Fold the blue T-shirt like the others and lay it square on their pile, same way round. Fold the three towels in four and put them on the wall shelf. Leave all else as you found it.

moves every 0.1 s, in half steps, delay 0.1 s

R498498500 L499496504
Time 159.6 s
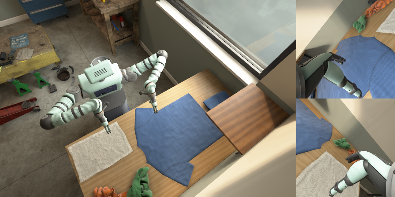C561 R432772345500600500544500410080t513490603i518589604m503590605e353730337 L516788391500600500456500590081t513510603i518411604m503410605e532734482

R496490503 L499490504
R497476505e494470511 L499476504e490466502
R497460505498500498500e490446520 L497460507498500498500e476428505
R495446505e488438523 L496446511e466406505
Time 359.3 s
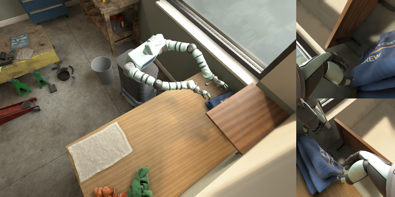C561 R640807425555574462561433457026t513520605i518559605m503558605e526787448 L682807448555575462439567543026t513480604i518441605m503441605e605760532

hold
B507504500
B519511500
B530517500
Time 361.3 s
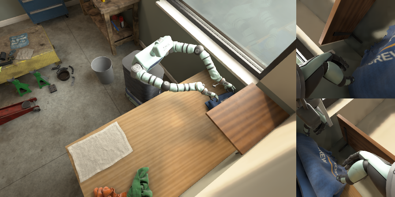C561 R657807421553576463562436456029t513519605i518560605m503560605e544787444 L699808444553577464437564544029t513481604i518439605m503439605e621760527

R499502516506500509500 L493502506506500509500
R499502516506500509500i500505500 L493502504506500509500t500505500e496508493
R499502515506500509500 L493502504506500509500e498510492
R497502515506500509500 L495502505506500509500e500512488
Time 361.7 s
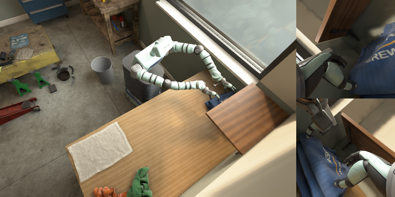C561 R658809425547582467567442453055t513506605i518573605m503573605e546786449 L698809444547582467433557547055t513495604i518427605m503427605e621759527

R496506511506500507500 L496506501505502505500
R495510503 L495510497503502504500
R494512501500500502500 L497512496
R492512500503500504500 L498514498502500502500e505530487
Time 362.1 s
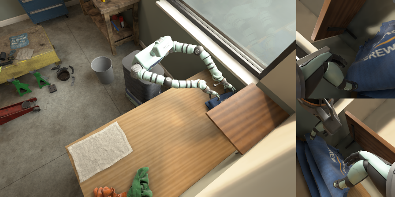C561 R659811427543585470570448451056t513505605i518574605m503574605e548786454 L698811444543585470431552549056t513495604i518426605m503427605e620761526

R492512502 L500512498502498502500e503532487
R492510502500500502500 L500512498500498502500e500530488
R492506500 L496506501500500502500e502522489
L495500503
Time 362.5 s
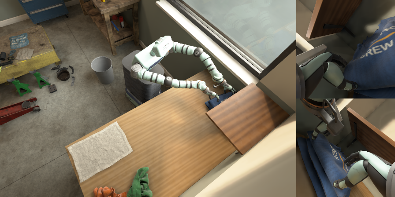C561 R659814427541586471571450450056t513505605i518574605m503574605e549787457 L699814443541586471429551549056t513495604i518426605m503427605e621765524

hold
hold
hold
hold
R488496502
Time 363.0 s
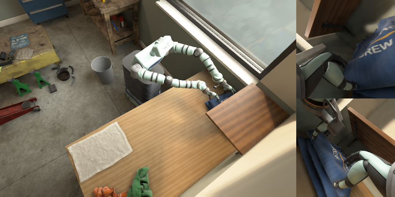C561 R659815426541587471571450450056t513505605i518574605m503574605e550787459 L699815443541587471429550550056t513495604i518426605m503427605e621765524

hold
hold
hold
R490502502 L493500506
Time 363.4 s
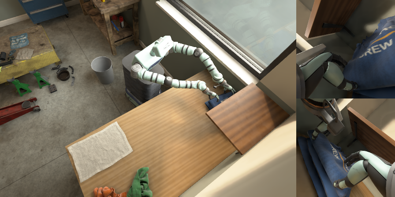C561 R659815426541587471571450450056t513505605i518574605m503574605e549787457 L699815443541587471429550550056t513495604i518426605m503427605e621765524

R490506502 L493504506
R490506502 L493506506e507518503
R490506502 L493506506e511520502
R490506502 L493508506e508520500
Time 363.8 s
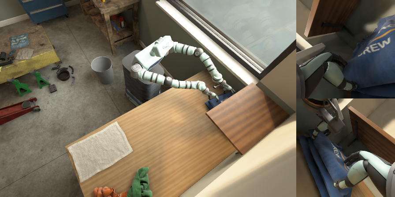C561 R659817426541587471571450450056t513505605i518574605m503574605e549788457 L699816443541587471429550550056t513495604i518426605m503427605e622766525

R490506502 L493508504e506520501
R490504502 L493504506e508518498
R490504502 L493504506e504518499
R490502502 L493502504
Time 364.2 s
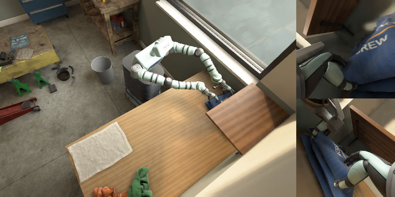C561 R659819426541587471571450450056t513505605i518574605m503574605e549789456 L698819444541587471429550550056t513495604i518426605m503427605e623768526

hold
hold
R492496502
hold
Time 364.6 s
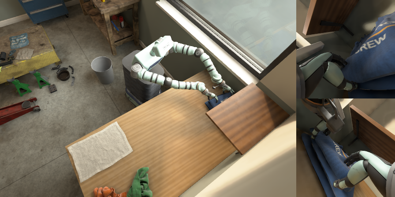C561 R659820426541587471571450450056t513505605i518574605m503574605e549790457 L698819444541587471429550550056t513495604i518426605m503427605e624768527

hold
hold
Rt500502500i500497500m500497500 L495498503t500496500i500503500m500503500
R490498500t500505500i500495500m500495500 L496500503t500494500i500505500m500505500
R492500502i500495500m500495500 L496500501t500494500i500505500m500505500e504520497
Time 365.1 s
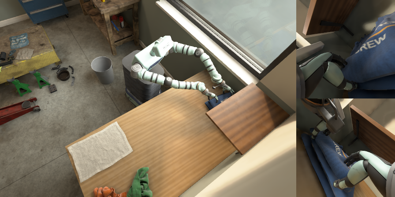C561 R659819427541587471571450450054t513505605i518572605m503572605e549790457 L698819444541587471429550550053t513494604i518428605m503428605e624768527

R492500500t500504500i500495500m500495500 L494500501t500495500i500505500m500505500e506522499
R492500502t500504500i500495500m500495500 L496500503t500495500i500505500m500505500e504520497
R490498502t500504500i500495500m500495500 L496498503i500505500m500505500e501518496
Rt500504500i500495500m500495500 Lt500496500i500505500m500505500e503520495
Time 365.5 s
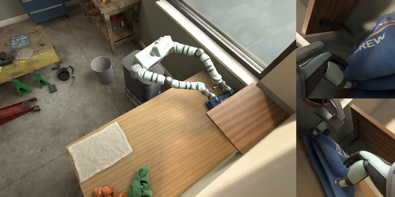C561 R659820426541587471571450450043t513511605i518566605m503566605e550790459 L698820443541587471429550550041t513488604i518434605m503434605e625770528

R490498500t500504500i500495500m500495500 L496500503t500496500i500505500m500505500
R490500502t500504500i500495500m500495500 L496500503t500496500i500505500m500505500
R490500502t500504500i500495500m500495500 L496500501t500496500i500505500m500505500
R492500500t500505500i500495500m500495500 L496500501t500496500i500505500m500505500
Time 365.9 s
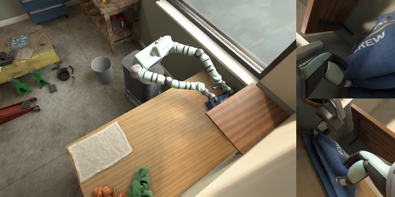C561 R659821426541587471571450450033t513515605i518560605m503560605e550790459 L699821443541587471429550550032t513484604i518440605m503440605e625772528

Rt500505500i500495500m500495500 Lt500496500i500505500m500505500
R490498502t500505500i500495500m500494500e501504504 L495500503t500495500i500505500m500506500
R490498500t500505500i500495500m500494500e500506502 L496500501t500495500i500505500m500506500
R490498500t500506500i500494500m500494500 Lt500495500i500505500m500506500
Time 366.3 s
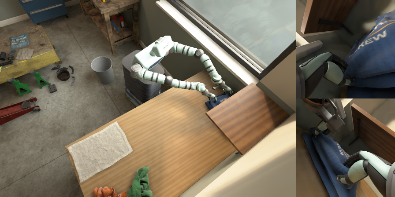C561 R659822426541587471571450450023t513519605i518555606m503554606e550791461 L699821443541587471429550550023t513481605i518445605m503446606e625772528

Rt500506500i500494500m500494500 L496500501t500495500i500506500m500506500
Rt499506500i500494500m500494500 Lt500494500i500506500m500507499
Rt499506499i500493499m500493499 L495500503t500494500i500506500m500507499
Rt499507499i500493499m500493499 L496500503t500493499i500507499m500507499
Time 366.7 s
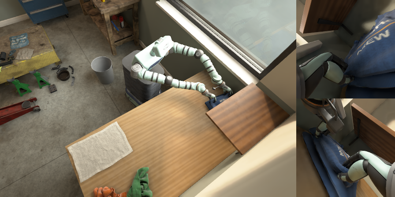C561 R659822426541587471571450450013t513524605i518550606m503549606e551791462 L699822443541587471429550550014t513477605i518450606m503451606e625773527

R490498500t500507499i500493499m500493499 L496500501t500493499i500507499m500506499
Ri500493499m500493499 Li500507499m500507499
Rt500502499i499492498m500492498 Lt500497499i500507499m500507499
Rt500507498i499495498m501495497 Li500507498
